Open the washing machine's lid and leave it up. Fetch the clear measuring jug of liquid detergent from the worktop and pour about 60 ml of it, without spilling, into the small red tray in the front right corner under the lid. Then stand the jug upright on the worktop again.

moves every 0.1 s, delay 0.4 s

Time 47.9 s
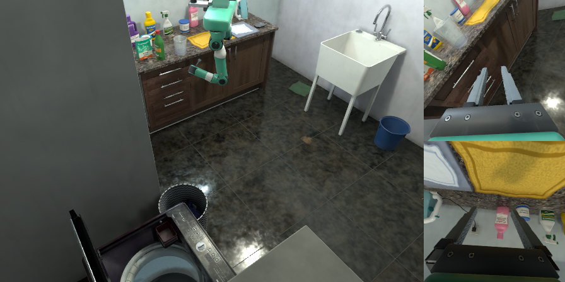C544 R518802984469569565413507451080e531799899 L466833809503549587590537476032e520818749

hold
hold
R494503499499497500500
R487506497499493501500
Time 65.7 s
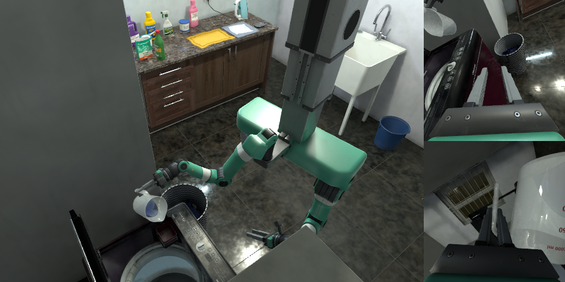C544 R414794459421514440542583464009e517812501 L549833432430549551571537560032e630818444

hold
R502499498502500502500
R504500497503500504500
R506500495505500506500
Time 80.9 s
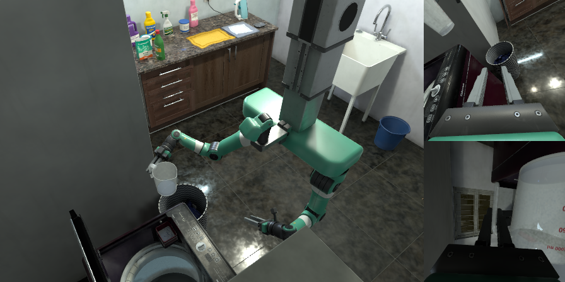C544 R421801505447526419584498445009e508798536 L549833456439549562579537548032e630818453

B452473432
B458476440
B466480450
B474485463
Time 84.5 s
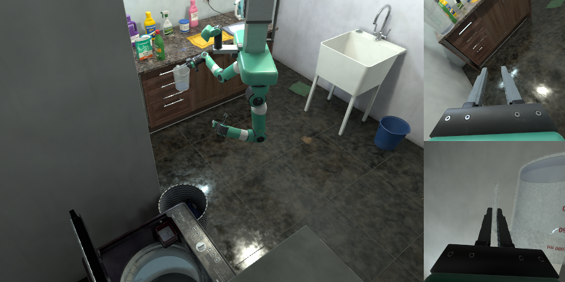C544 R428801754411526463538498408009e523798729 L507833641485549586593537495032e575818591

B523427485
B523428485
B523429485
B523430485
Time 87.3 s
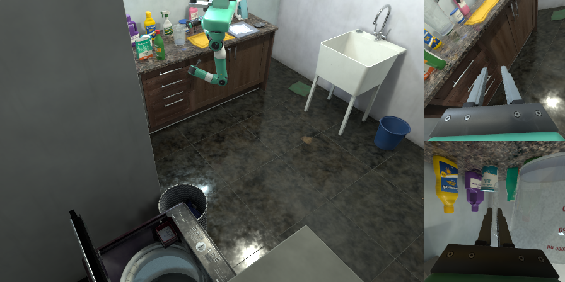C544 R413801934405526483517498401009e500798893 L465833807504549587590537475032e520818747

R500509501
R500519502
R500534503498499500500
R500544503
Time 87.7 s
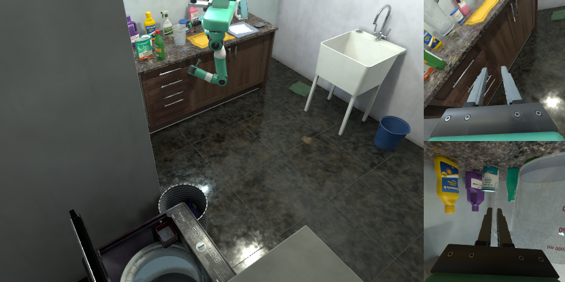C544 R414801934405526483517498401009e500798893 L465833808504549587590537475032e520818748

R500550502498500499500
R500549501
R500542500
R500533500499500499500
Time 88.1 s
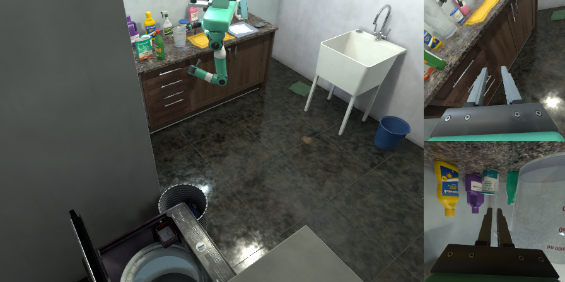C544 R413808935405525482518498402009e500799893 L465833808504549587590537475032e520818748

R500524500
R501517501
R501510500
hold
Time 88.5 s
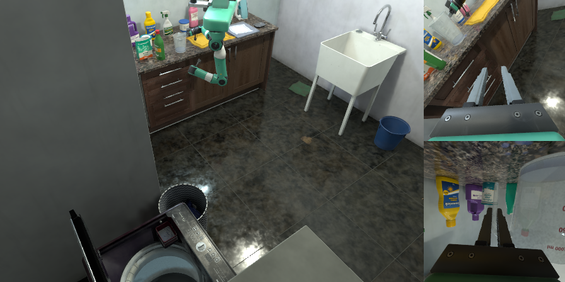C544 R413823935405525482517497402009e500798894 L465833808504549587590537475032e520818748

R500502500
hold
hold
hold
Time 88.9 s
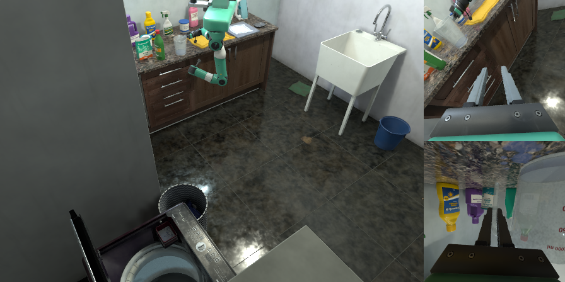C544 R414828935405526482517497402009e500797895 L465833808504549587590537475032e520818748

R500501500501500500523
hold
hold
R500500500
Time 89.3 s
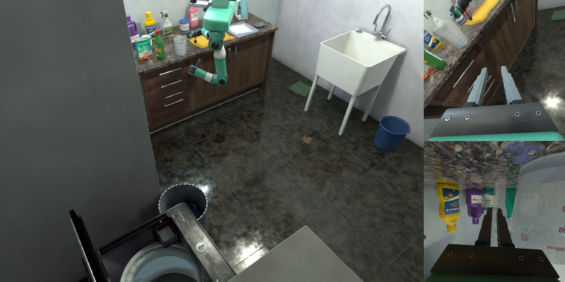C544 R414828935405526482517496402010e500796895 L465833808504549587590537475032e520818748

hold
hold
hold
hold
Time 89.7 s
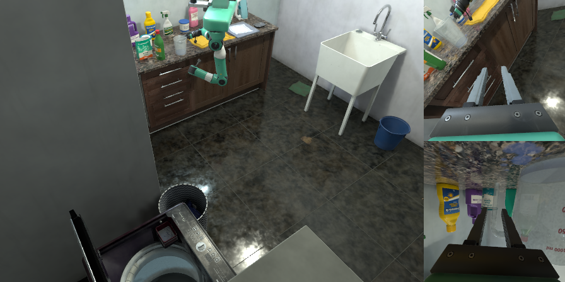C544 R414829935405526482517497402032e500797895 L465833808504549587590537475032e520818748

R507498501
R515496503
R526493505
R533491506500500500503
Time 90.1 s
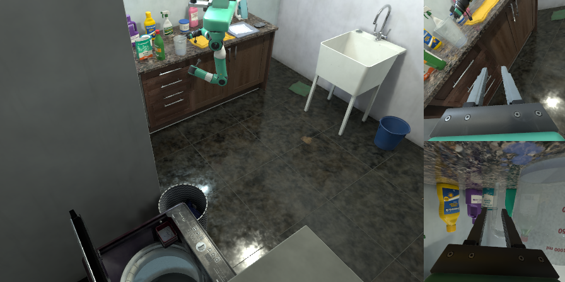C544 R414829935405526482517497402032e500797895 L465833808504549587590537475032e520818748

R539489506
R542488507500500500523
R546486507
R550484508500499500523
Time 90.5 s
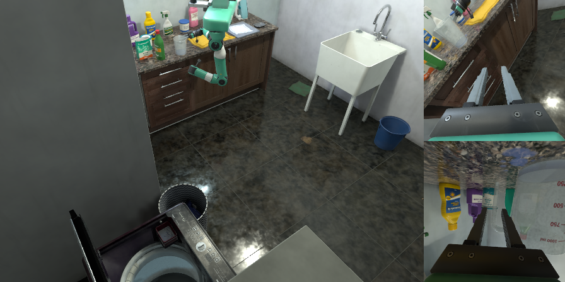C544 R419827936405526482517497402032e502798895 L465833808504549587590537475032e520818748

R549484508
R546485508500499500509
R537488506
R527491505
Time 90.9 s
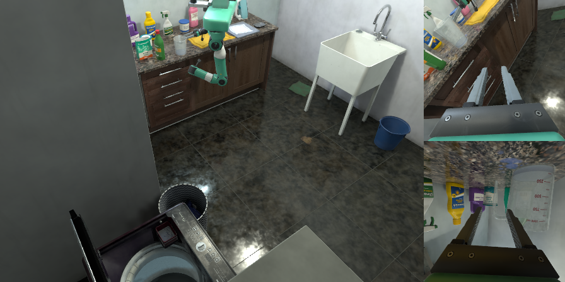C544 R432823939405526483517497401063e509801893 L465833808504549587590537475032e520818748

R516494503
hold
R503499500
hold
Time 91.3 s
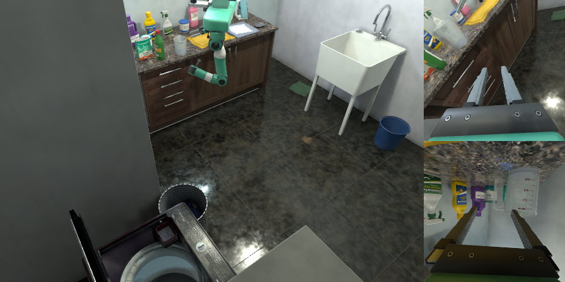C544 R446819942405526482518497402080e515802894 L465833808504549587590537475032e520818748

hold
R500500500
hold
hold
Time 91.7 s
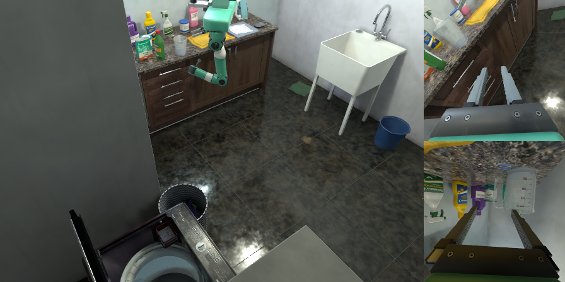C544 R449818942405526482518497402080e517802895 L465833808504549587590537475032e520818748

R499500500
hold
hold
R500500499
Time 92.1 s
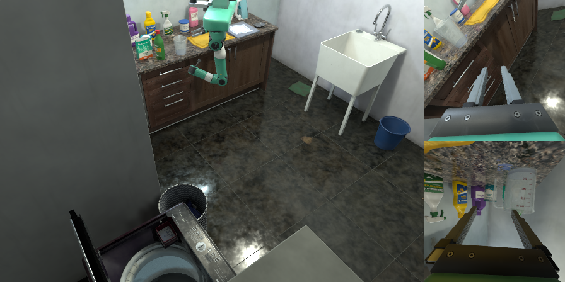C544 R449818942405526482518497402080e517802895 L465833808504549587590537475032e520818748

hold
hold
R500500500
hold
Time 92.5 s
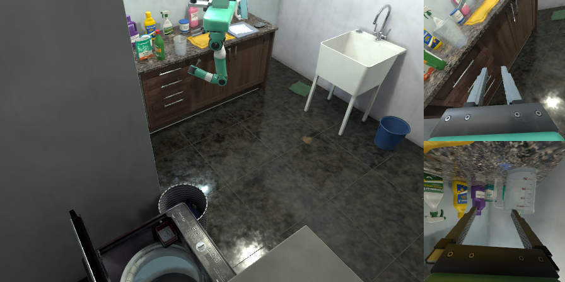C544 R449818942405526482518497402080e517802895 L465833808504549587590537475032e520818748

hold
hold
hold
hold
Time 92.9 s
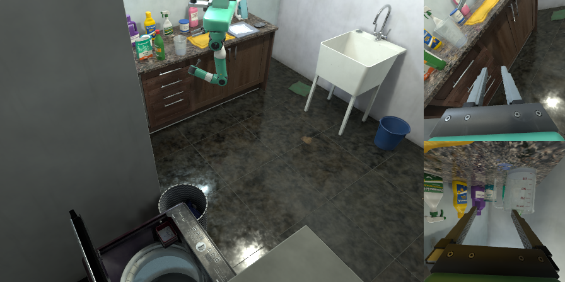C544 R449818942405526482518497402080e517802894 L465833808504549587590537475032e520818748

hold
hold
hold
hold
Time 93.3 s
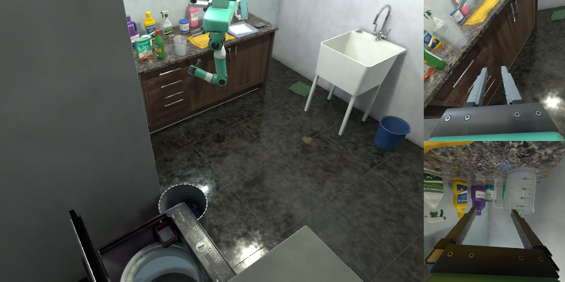C544 R449818942405526482518497402080e517802895 L465833808504549587590537475032e520818748

hold
hold
hold
hold
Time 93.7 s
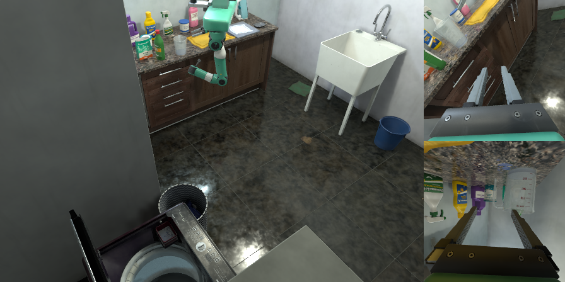C544 R449818942405526482518497402080e517802895 L465833808504549587590537475032e520818748

done
